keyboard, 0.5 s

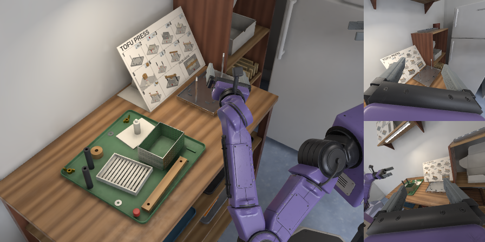R 613 675 1146, -99 7 13, 14 17 97, 94. L 135 668 889, -1 8 100, 96 28 -1, 94. Base. Camera 1055, 0 70 71, 100 0 0

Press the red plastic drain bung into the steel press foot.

B 121 0 -0.5
